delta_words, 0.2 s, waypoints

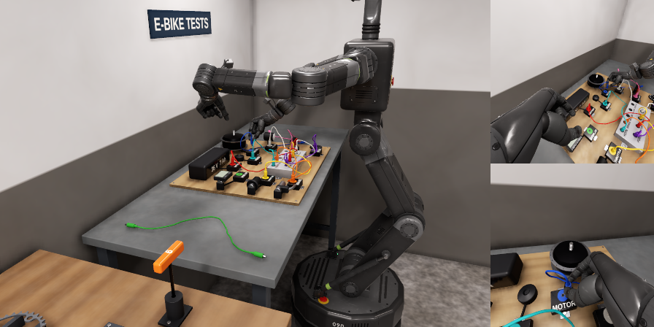R 22 513 1699, -41 85 -33, -62 0 78, 2, tips 15 34 124, 17 57 126, 7 45 63, -10 43 56, -22 42 51. L -86 307 1291, 45 82 36, 62 0 -78, 11, tips 15 -29 125, 15 -66 126, 6 -43 74, -10 -40 66, -22 -39 59. Base. Camera 1421, -1 35 94, 100 2 0

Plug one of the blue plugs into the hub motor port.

R left 1 down 6 near 10 tipnear 4 tipleft 5 close 2t502516495i502486495m500500500r500500500l501499501 L right 0 open 1t500501500i500500500m500500500r500500500l500500500 B500500500
